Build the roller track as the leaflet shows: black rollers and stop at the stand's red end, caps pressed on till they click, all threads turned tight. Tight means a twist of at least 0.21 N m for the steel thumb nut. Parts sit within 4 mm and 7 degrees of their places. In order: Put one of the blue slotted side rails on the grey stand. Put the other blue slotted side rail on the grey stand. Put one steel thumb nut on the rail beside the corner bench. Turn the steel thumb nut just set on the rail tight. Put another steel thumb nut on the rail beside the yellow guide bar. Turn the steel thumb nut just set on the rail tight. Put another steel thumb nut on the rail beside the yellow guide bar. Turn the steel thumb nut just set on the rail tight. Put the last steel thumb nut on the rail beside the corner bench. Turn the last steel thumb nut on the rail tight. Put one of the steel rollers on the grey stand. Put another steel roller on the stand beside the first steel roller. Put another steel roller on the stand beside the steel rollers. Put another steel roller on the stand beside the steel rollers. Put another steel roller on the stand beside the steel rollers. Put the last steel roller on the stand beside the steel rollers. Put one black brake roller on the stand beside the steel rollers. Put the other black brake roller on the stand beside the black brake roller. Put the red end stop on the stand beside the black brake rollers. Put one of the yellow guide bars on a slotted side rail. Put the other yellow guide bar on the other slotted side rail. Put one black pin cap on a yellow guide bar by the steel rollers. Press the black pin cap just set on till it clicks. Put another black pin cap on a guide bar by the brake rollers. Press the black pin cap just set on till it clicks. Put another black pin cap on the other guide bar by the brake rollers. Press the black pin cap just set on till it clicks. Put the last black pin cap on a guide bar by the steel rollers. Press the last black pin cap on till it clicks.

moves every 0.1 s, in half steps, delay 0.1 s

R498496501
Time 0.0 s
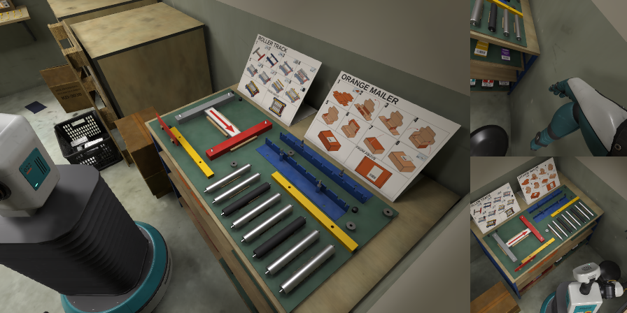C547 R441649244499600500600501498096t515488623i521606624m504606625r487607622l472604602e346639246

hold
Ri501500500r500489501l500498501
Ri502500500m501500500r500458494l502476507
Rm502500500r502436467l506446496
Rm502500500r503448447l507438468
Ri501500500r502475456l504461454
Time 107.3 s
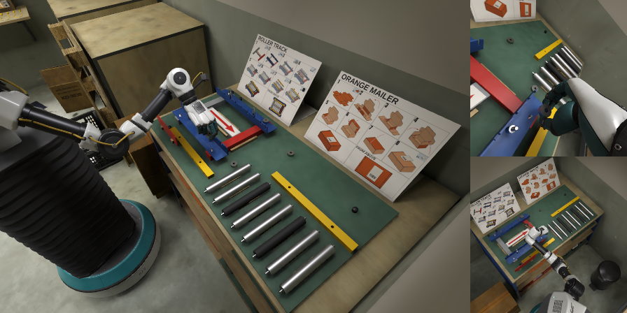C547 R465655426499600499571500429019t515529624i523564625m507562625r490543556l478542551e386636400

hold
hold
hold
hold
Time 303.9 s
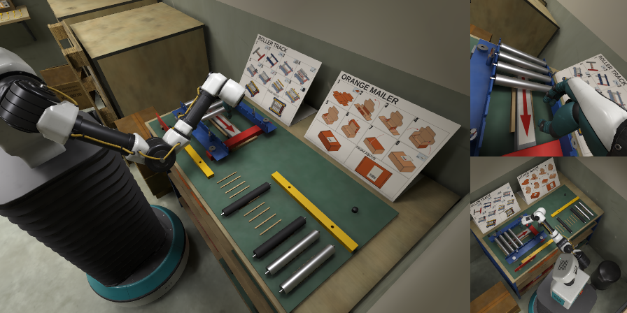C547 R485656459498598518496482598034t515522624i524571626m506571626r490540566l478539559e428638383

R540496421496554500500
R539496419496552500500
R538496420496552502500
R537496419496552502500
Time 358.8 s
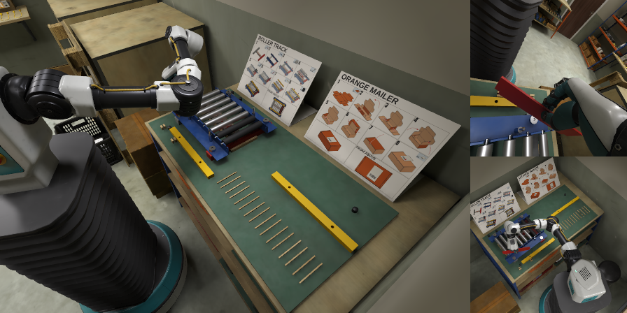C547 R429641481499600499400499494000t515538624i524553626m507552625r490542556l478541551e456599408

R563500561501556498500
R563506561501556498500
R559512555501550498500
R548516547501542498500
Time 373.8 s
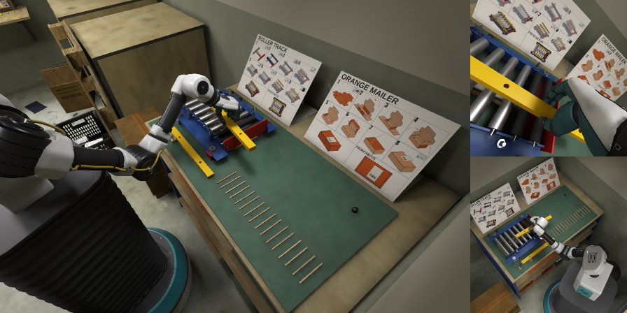C547 R484652441500600500588500547022t514528624i524564625m506565625r490543556l478542551e413642381

B491519516
B486531525
B483538530
B482538530
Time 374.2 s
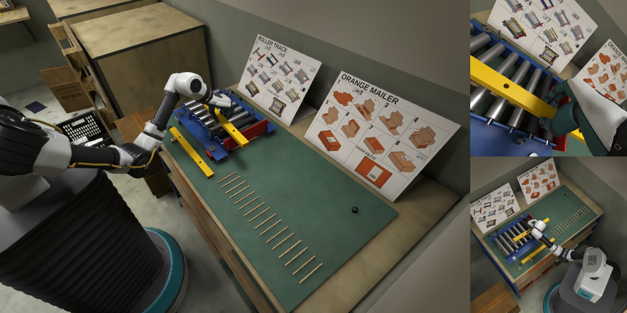C547 R473653448499600500586500551022t514528624i524564625m506565625r490543556l478542551e403642386

B485533526
B490522518
B496509508
hold
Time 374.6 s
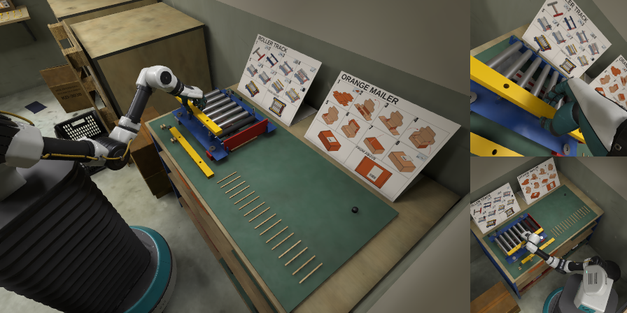C547 R448651461501600500582499557022t514528624i524564625m506565625r490543556l478542551e386642392

hold
hold
hold
hold
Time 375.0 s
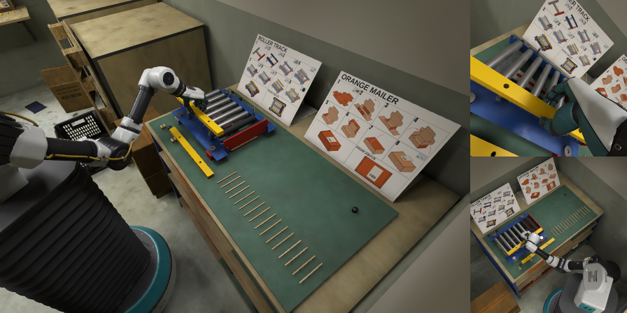C547 R450653461500600500582500558022t514528624i524564625m506565625r490543556l478542551e386642393

R494494499500500500500
hold
hold
hold
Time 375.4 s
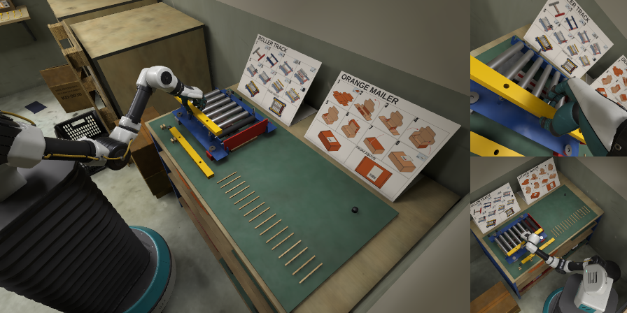C547 R449652461500600500582500558022t514528624i524564625m506565625r490543556l478542551e386642393

hold
R495510497500502500500
R497522494502504500500
R499518494
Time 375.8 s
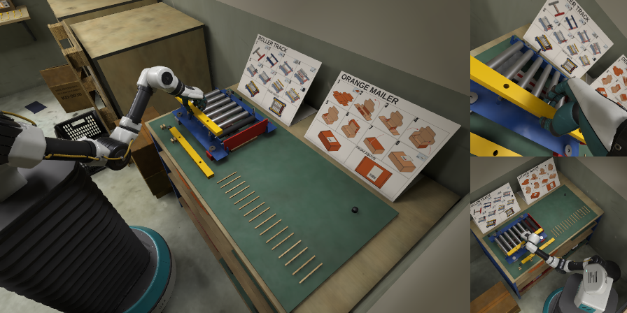C547 R449653461500600500582500557022t514528624i524564625m506565625r490543556l478542551e386642392

R500502498
hold
hold
hold
R496498499
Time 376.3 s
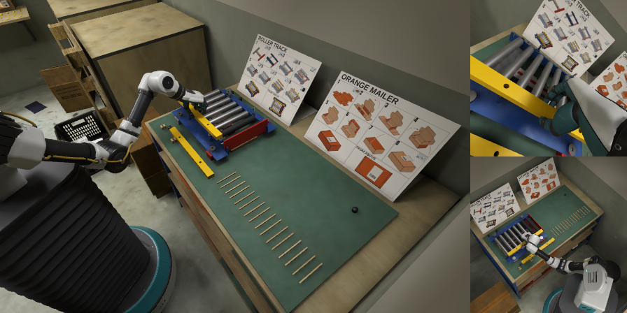C547 R449656461500600501583500556022t514528624i524564625m506565625r490543556l478542551e385644391

R496500501
R496500501
R498500500
R498502498
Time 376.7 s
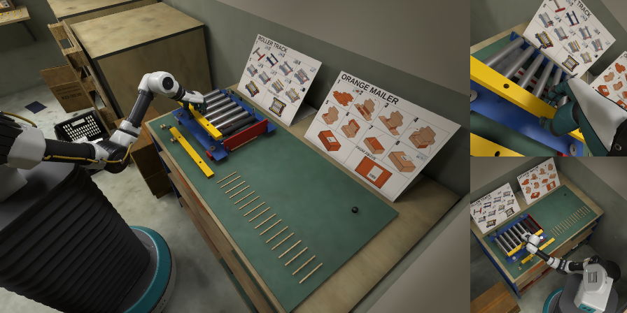C547 R449657461500600501583500556022t514528624i524564625m506565625r490543556l478542551e385644391

R498504498
R498506498
R498508500
R496508501
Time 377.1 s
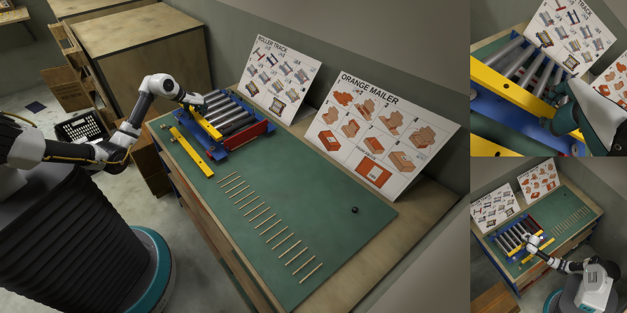C547 R449659461500600501583500556022t514528624i524564625m506565625r490543556l478542551e385644390

R496506499
R496508499
R498508498
R498506500
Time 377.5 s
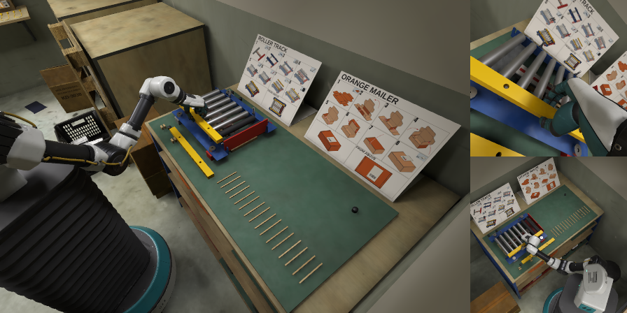C547 R449661461500600501583500556022t514528624i524564625m506565625r490543556l478542551e384645389

R498506500
R498506498
R498506498
R498504500
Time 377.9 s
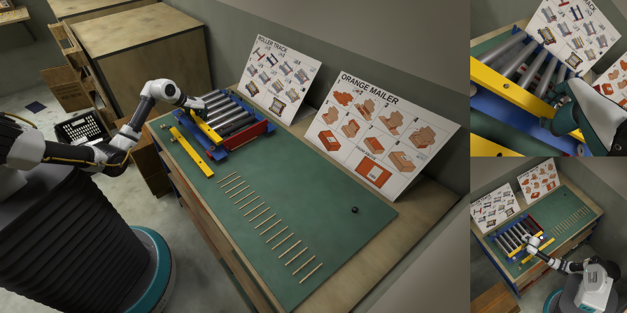C547 R449664461500600501583500556022t514528624i524564625m506565625r490543556l478542551e384646389

hold
Rt505531488
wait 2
R496496499t502518495i499491497m500492497
Rt500502500i500499500m500499500
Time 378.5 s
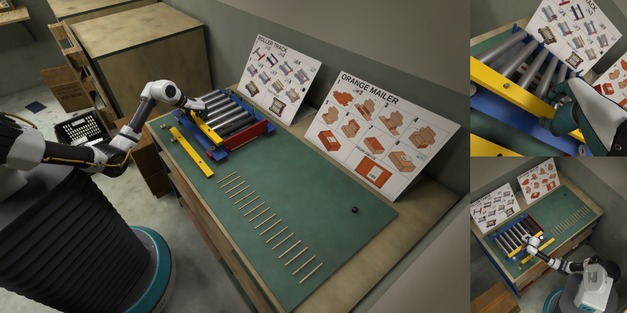C547 R449665461500600501583500556022t515528624i524564625m506565625r490543556l478542551e384646388

Rt500498500i500502500m500502500
Rt500496500i500504500m500504500
Rt500495500i500507500m500506500r500499502l500499501
Rt501496500i500506500m500505500r500498504l501498503
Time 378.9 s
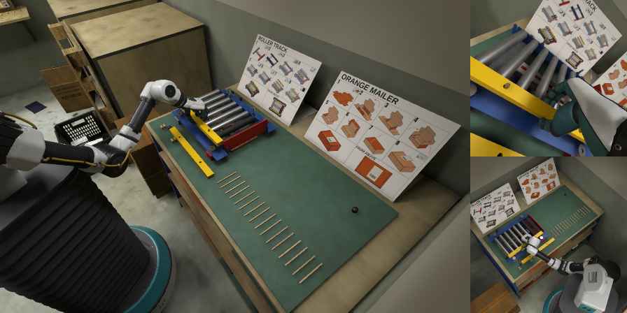C547 R449665461500600501583500556027t514525624i524567626m506567625r490543556l478542551e383646388

Rt501498500i500503500m500502500r500497505l501498506
Rt501500500r500499506l500499504
R498484498t500501500r500499504l500500502
R498454500r500500504l500500502
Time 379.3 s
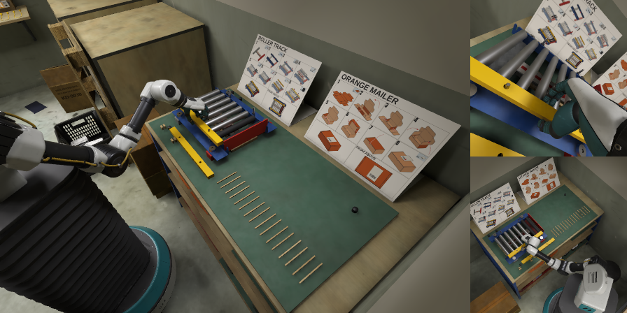C547 R449665461500600501583500556035t515521624i524572626m506572625r490540561l478540556e383646388

R494434489
R485434464
R474452434r500500501l500500501
R465478411498500500500
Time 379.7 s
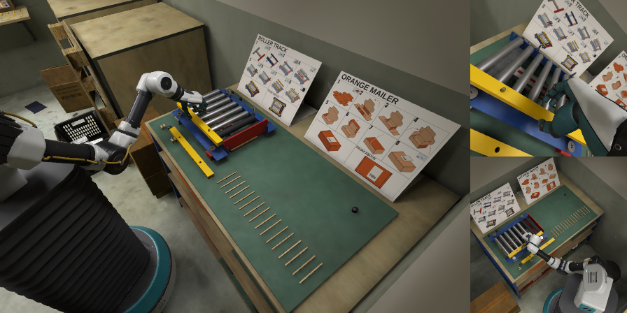C547 R448654458500600501583499556034t515522624i524572626m506571625r490540565l478540558e384645389

R464496403l501500501
R467502408498498500500l501499501
R473502432
R486500466
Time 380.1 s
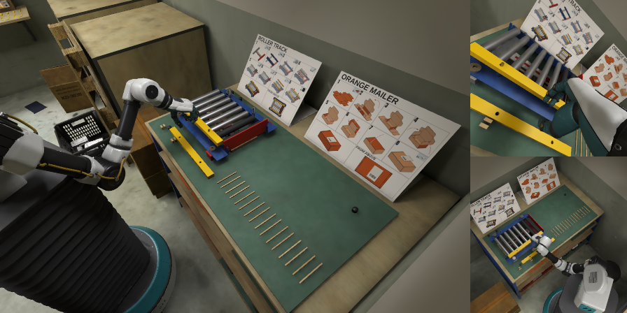C547 R441652438500600501583499556034t515522624i524572626m506571625r490540566l479539559e381653377

R495498493498500500500
R498498500
hold
hold
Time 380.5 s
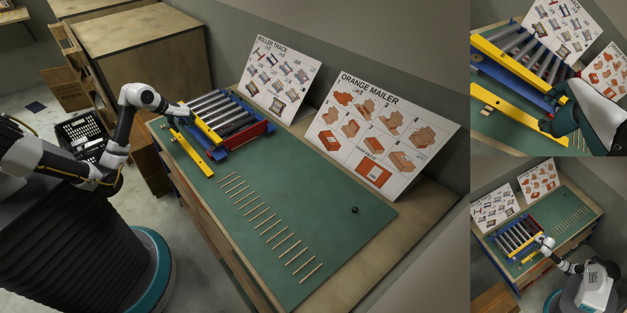C547 R440652434500600500582500557034t515522624i524572626m506571625r490540566l479539559e380654374

R498528498
R498560498
R498580498
R500582498
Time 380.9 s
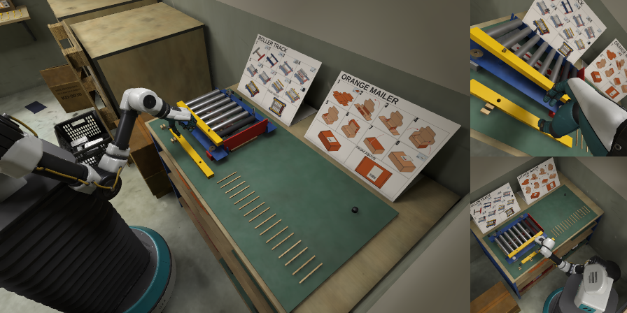C547 R440659434500600500582501557034t515522624i524572626m506571625r490540566l479539559e378656371

R498584498
R498576500
R498554500
R498534498t500505500i500494500m500495500
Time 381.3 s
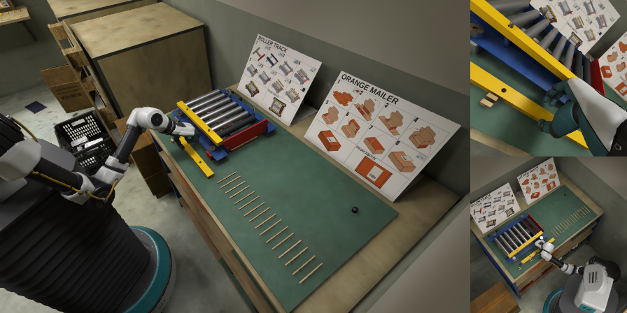C547 R440677434500600500582500557034t515522624i524572626m506571625r490540566l479539559e374659363

R498516500
R498508500t500505500i500494500m500495500
Rt500505500i500494500m500494500
Rt500502500i500498500m500499500
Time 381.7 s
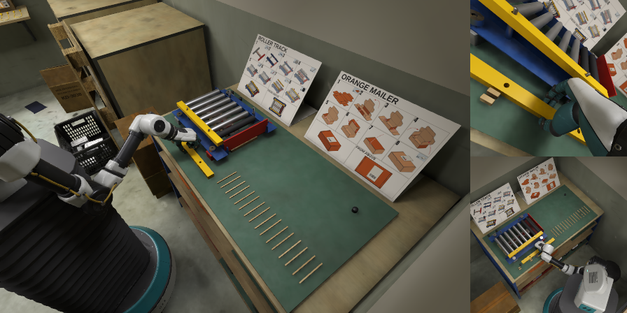C547 R440682434500600500582500557026t515526625i524567626m506567626r490540566l479539559e373659361

Rt501513497i499494498m500495498r500500499l500500499
Rt502525491i498489496m500490495r500500497l500500498
R498492498t503532487i497485494m499486493l501500497
R498466500r500500497
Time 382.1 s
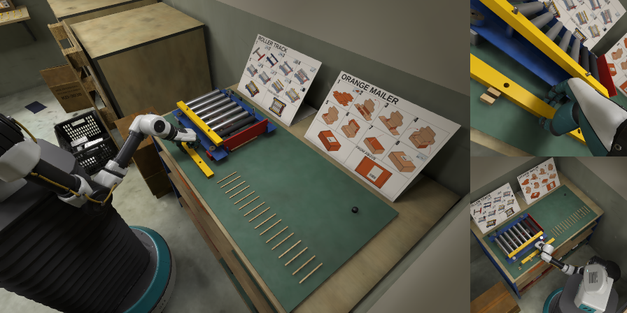C547 R440682434500600500582500557023t515528624i524565625m507565625r490540564l479539558e373659361

R498434500t503531488i498483494m499484493r500500497l501501497
R498404500
R502390500500502498500r500500497l500500498
R529398493500506498500i497483495r500500497l500500498
